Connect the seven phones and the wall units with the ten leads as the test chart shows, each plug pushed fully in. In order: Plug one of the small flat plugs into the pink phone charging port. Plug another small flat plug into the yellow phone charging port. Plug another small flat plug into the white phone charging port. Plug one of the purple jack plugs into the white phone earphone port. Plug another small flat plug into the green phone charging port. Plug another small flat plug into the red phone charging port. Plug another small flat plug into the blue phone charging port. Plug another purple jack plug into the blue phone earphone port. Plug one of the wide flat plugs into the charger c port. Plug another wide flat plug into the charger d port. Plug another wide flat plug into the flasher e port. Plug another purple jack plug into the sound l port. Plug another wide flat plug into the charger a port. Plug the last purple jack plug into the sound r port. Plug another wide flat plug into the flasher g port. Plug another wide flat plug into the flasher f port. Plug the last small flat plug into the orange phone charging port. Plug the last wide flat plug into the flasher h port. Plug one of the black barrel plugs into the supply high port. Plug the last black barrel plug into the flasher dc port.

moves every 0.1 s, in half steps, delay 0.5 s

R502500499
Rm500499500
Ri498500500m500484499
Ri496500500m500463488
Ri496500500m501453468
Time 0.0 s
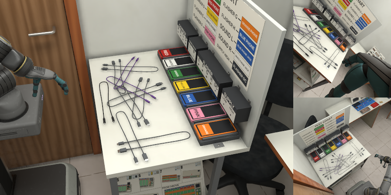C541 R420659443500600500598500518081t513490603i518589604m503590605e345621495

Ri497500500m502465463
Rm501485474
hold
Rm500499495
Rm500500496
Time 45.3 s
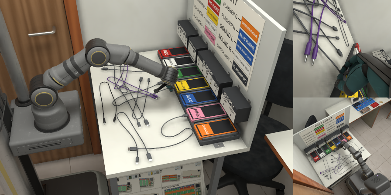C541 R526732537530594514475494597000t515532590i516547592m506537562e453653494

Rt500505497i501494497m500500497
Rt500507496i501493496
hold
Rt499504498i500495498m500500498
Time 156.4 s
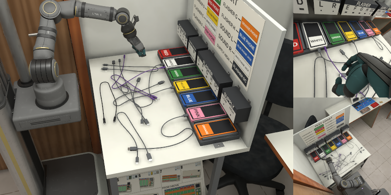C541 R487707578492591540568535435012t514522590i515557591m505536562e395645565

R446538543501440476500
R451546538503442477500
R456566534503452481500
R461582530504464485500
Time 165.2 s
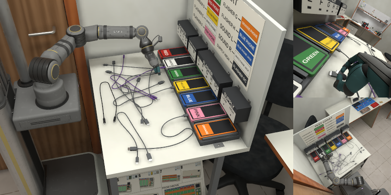C541 R517729561529596503511500401002t516529590i515550592m505538552e420682573

Rt500507496i502493496
hold
hold
R502498499499492498500i500493496
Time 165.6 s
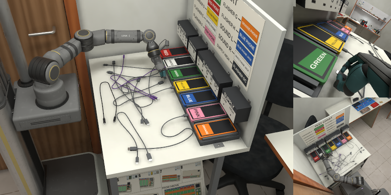C541 R521732561530595503510500401002t516529590i515550592m505538552e425684570

R504498500496484495500
R504498500495476493500
R504498500494474492500
R505498502494474492500
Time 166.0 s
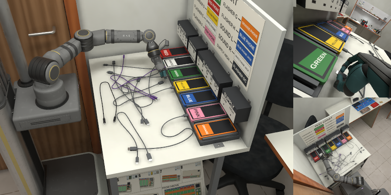C541 R521732561530595504510501401002t516529590i516549592m505538552e424684570

R507498501495476493500
R506498499
R504498498499492498500
R502498499
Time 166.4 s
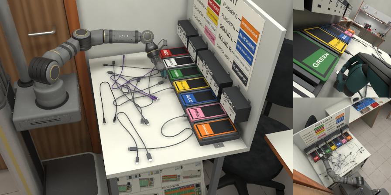C541 R522732561532595505522498402002t515529590i515549592m505538552e421684573

hold
hold
hold
hold
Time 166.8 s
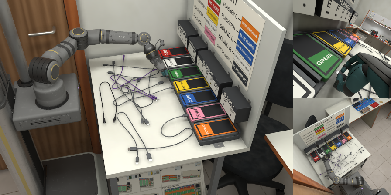C541 R522732562534594506532495405002t515529590i515549592m505538552e418684574

hold
hold
hold
R501500497498510505500
R503500497498518510500
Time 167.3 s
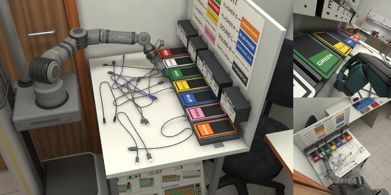C541 R523732562535594507533495406002t515529590i515549592m505538552e418684574

R506500498497516508500
R506500498498508505500
R506500499
R506500499
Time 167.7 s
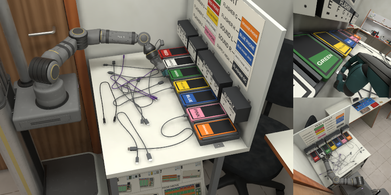C541 R523732562534594506532495406002t515529590i515549592m505538552e418684574

R506500499493500499500
R504502500485500496500t500509496i502492496
R504502500481500495500t500510495i502490495
R504502500483500496500t501512494i502489494
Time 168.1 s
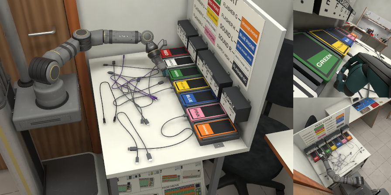C541 R523732561531595502525494403002t515529590i515549592m505538552e422685572

R504502500496500500500t501513493i502487492
R504502498510500502500t502515492i503486491
R504502498524500505500t502516491i503484490e502482499
R504502498529500507500
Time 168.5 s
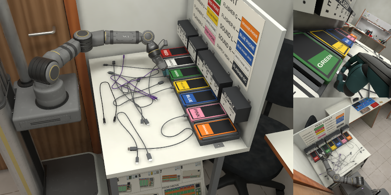C541 R524732561532595497525489404002t515529590i516549592m505538552e423687571

R504502498529500507500t502515492i503486491
R504500498524498505500t503516491i503484490
R504502498510498502500
R503500501495500498500
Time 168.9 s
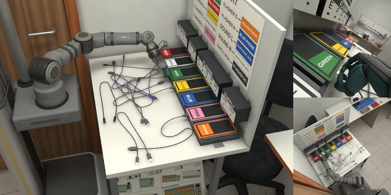C541 R524732561532595496524488404002t514529590i515550592m505538552e424686571

R503502501486500497500
R503502501483500496500
hold
R504502500493500499500
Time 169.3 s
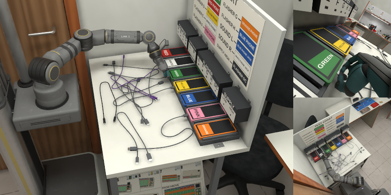C541 R524732562529595510525502403001t513530590i515550592m505538552e424683570

hold
hold
hold
hold
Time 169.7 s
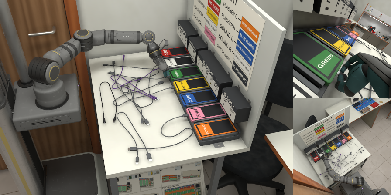C541 R524732562530595505525497403002t513530590i515550592m505538552e424684571

hold
R503500501t505518489i504482487
R503498501t505520487i504480485
R505498502t505521486
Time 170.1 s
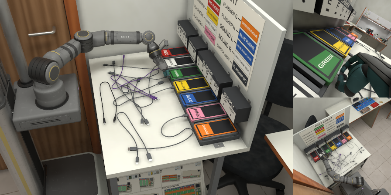C541 R524733561531595502524494403002t513530590i515550592m505538552e424686571

R508500503
hold
R509502505
R511502504
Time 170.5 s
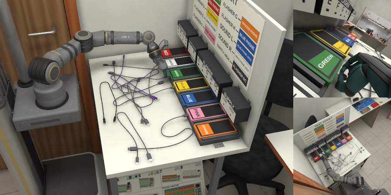C541 R524732562531595502524494403002t513530590i515550592m505538552e424686571

R513500505
hold
hold
R508502503
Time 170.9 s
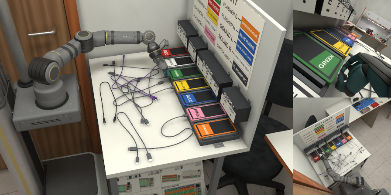C541 R525732562531595502524494403001t513530590i515550592m505538552e425686570

hold
hold
R507500501
R507498501
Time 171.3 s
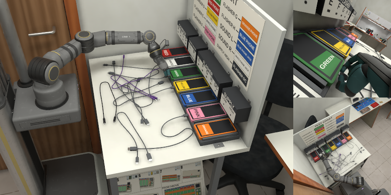C541 R525732562530595502524494403001t511530590i515550592m505538552e426686570

Rt508520487i505479484
hold
hold
R504498500t505511494i503488493
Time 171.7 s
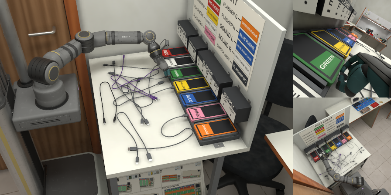C541 R525732562531595502524494403001t511530590i515550592m505538552e426686570

R502498499t501500500i501500500
Rt499499500i499501500
R507502501t497498500i496503500
R495502498t499497500i499503500
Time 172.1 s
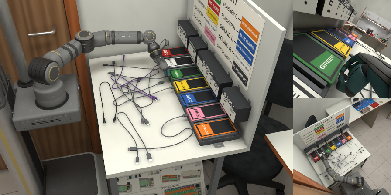C541 R525732562530595502524494403001t511530590i515550593m505538552e425686570

R484504494t500497500i499503500
R472504490t501496500i498505500m500499504
R467504488t502497500i499503499m500498506
R475502491i499501499m500499507
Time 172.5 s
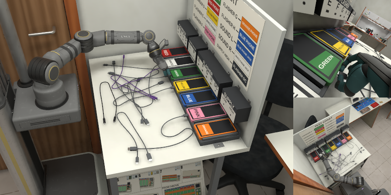C541 R525732562531595502524494403002t513530590i517550593m505538552e425685570

Rt502499501m500500505
Rm500501504
R499500498
hold
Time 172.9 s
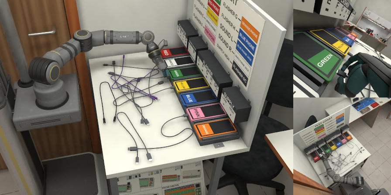C541 R522733561531595502525494403008t512526590i515555592m505537555e420685573

hold
hold
hold
R499498494
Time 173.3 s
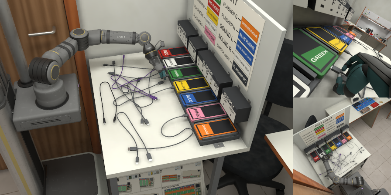C541 R519733560531595502525494403010t514524591i514556592m505537561e419684574

R498498490
hold
R498500494
hold
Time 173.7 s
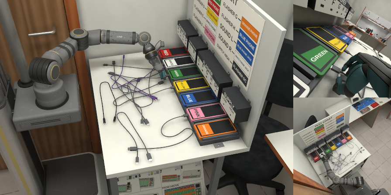C541 R519733560531595502525494403010t514524591i514556592m505537562e418684574

hold
hold
hold
Rt501505500i501495500
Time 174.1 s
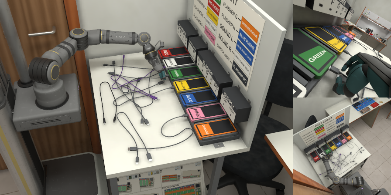C541 R519733559531595502525494403010t514524591i514556592m505537562e418684574

hold
Rt500504500i500495500
Ri501495500
hold
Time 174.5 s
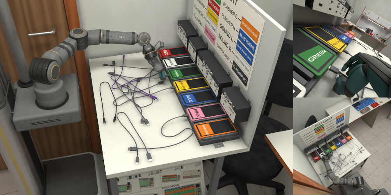C541 R519733559531595502525494403010t514524591i514556592m505537562e418684574

Rt500501500i500497500
Rt500503500
Rt500501499i500498499
Ri500499500
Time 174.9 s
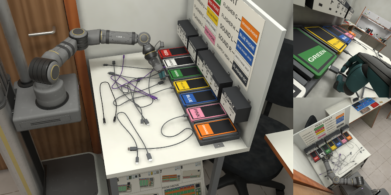C541 R519733559531595502525494403003t515529591i515550592m505537562e418684574

Rt500501499i500498499
R500498500t501504498i501495498m500500498
R500498504t500501500i500499500m500499500
R499498509i500501501m500500501
